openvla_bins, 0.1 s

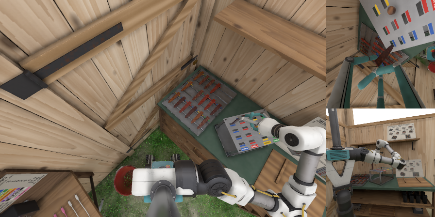R 447 56 776, -14 -18 97, -74 67 2, 44, tips 0 -18 200, -38 -22 122, -20 12 200. Base. Camera 1035, -1 -42 -91

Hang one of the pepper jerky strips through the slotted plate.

129 128 129 128 127 126 42 128 128 128 128 128 128 128 128 128 128 128 128
